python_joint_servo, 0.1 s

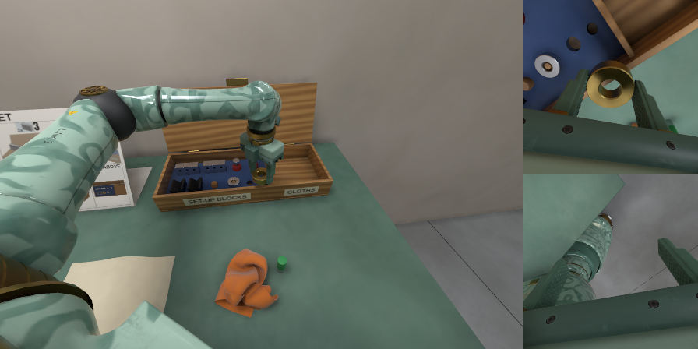R joints 140 74 -102 139 162 -124 110, 298 -285 1107, 0 0 -100, 0 -100 0, 110. L joints 100 42 -93 96 125 -106 72, 517 212 971, 0 0 -100, -27 -96 0, 53. Torso joints 305. Base. Head 26 43. Camera 154 36 1346, 66 32 -68, 43 -90 0
right.servo_j([2.446, 1.292, -1.783, 2.433, 2.824, -2.157, 1.913])
right.gripper.move(0.110)
left.servo_j([1.753, 0.732, -1.630, 1.679, 2.183, -1.854, 1.260])
left.gripper.move(0.053)
torso.move(0.305)
base.move(0.000, 0.000, 0.000)
head.move(0.449, 0.750)

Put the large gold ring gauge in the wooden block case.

right.servo_j([2.447, 1.292, -1.783, 2.434, 2.824, -2.158, 1.915])
left.servo_j([1.744, 0.869, -1.616, 1.733, 2.183, -1.877, 1.145])
left.gripper.move(0.043)
head.move(0.446, 0.749)
